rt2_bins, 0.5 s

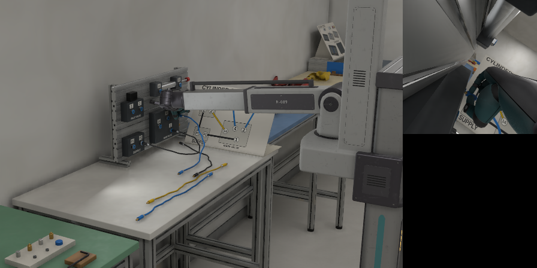R 834 -211 143, 16 -45 -88, 1 -89 46, 0, tips 16 39 104, 19 58 105, 7 33 70, -8 29 63, -17 31 56. Base. Camera -485 2124 809, 44 -86 -27, -89 -46 0

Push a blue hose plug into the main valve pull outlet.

0 125 128 128 128 128 128 255 128 129 127 128 128 128 128 128 128 128 128 128 128 128 128 128 128 128
